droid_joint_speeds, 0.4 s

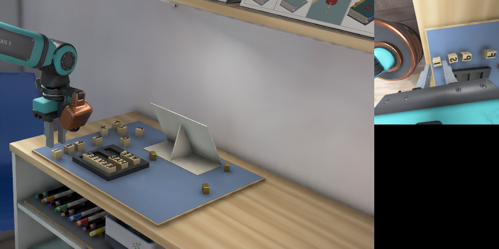R joints -7 -12 125 0 68 93, 503 54 839, 0 0 -100, 100 8 0, 29. Camera -392 -1174 1490, 70 61 -36, 68 -73 7

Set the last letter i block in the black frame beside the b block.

[-0.01, 0.01, 0.02, 0.00, -0.03, 0.01, 0.74]
